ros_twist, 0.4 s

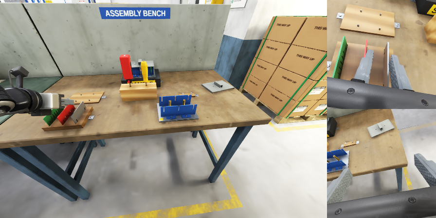R 376 -398 294, 83 15 -54, 17 -98 0, 110. L 488 409 100, 80 5 -60, 7 -100 0, 29. Base. Camera 126 4 372, 78 4 -63, 5 -100 0

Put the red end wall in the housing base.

right_twist: {linear: {x: 0.000, y: 0.000, z: 0.000}, angular: {x: 0.00, y: 0.00, z: 0.00}}
right_gripper: {position: 0.110}
left_twist: {linear: {x: -0.008, y: 0.063, z: -0.006}, angular: {x: -0.01, y: -0.02, z: 0.19}}
left_gripper: {position: 0.029}
cmd_vel: {linear: {x: 0.000, y: 0.000}, angular: {z: 0.000}}
